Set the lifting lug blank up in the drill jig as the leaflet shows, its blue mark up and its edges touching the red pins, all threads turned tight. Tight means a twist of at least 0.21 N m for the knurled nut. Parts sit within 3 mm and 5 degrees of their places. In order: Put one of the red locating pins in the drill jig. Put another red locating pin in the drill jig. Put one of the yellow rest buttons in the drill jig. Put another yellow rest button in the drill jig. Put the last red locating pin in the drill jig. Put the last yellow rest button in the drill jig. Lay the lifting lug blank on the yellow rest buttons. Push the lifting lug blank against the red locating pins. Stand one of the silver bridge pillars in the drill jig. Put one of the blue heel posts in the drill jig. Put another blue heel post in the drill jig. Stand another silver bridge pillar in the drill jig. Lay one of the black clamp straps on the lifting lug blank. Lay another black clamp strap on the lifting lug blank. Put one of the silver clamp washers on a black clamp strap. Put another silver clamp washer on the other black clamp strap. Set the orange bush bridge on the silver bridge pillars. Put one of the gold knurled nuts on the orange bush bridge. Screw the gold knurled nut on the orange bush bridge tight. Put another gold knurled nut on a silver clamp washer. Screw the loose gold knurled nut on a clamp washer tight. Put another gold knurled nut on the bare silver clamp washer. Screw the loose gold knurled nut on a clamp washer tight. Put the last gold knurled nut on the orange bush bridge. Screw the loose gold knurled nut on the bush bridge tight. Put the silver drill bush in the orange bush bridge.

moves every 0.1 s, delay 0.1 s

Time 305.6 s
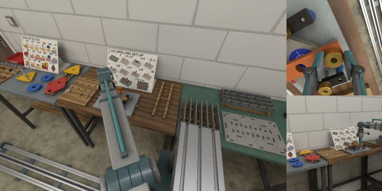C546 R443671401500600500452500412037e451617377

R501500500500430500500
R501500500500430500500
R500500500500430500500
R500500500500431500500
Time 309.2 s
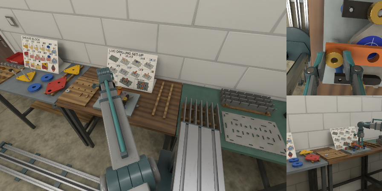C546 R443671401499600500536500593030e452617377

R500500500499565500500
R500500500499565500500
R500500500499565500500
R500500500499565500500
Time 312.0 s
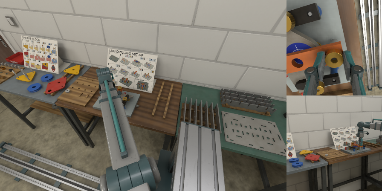C546 R443672401500600500471500404037e451617377

R500500500500430501500
R500500500500430500500
R500500500500430500500
R500500500500431500500
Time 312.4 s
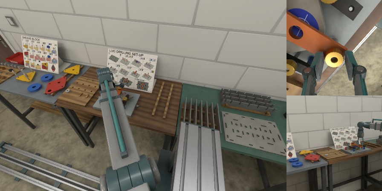C546 R443672401499600500543500410037e452617377

R500500500500431500500
R500500500501430500500
R500500500501430500500
R500500500500430500500
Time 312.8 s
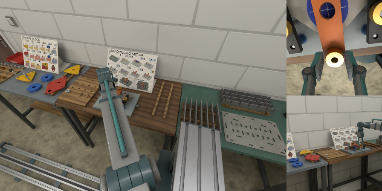C546 R443672401500600500596500471037e451617377

R500500500500431500500
R500500500500431500500
R500500500500431500500
R500500500500430500500
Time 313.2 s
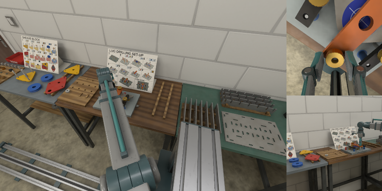C546 R443672401500600500586500551037e452617377

R500500500500430500500
R500500500500430500500
R500500500500430500500
R500500500500430500500
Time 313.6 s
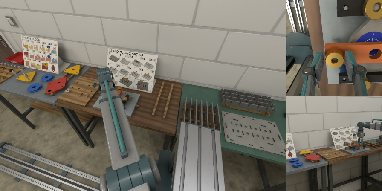C546 R443672401500600500519500598037e451617377

R500500500500431500500
R500500500500431501500
R500499500500431501500
R500499500501430501500
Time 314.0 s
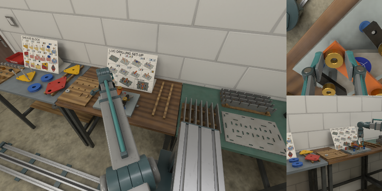C546 R443672401500600500440500580037e451617378

R500500500501430500500
R500500500501438500486
R500500500500475500500
R500500500500518500500
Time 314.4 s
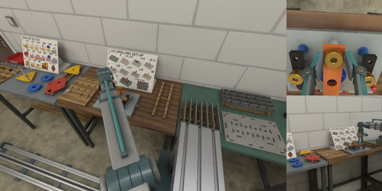C546 R443671401500600500401500511037e452617377

R500500500500549500500
R499500500500562500500
R499500500500565500500
R499500500500566500500
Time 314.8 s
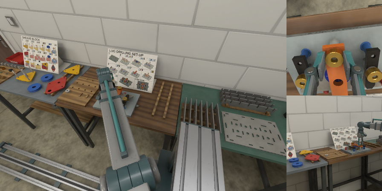C546 R443671401500600500416500554031e451617377

R499500500500565500490
R499500500500565500500
R499500500500565501500
R499500500500565501500
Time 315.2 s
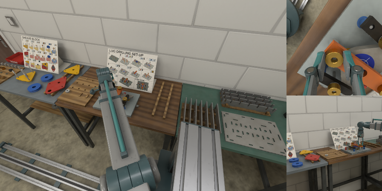C546 R443671401500600500478500598030e451617377

R499500500499565501500
R499500500499566500500
R499500500499566500500
R499500500500565500500
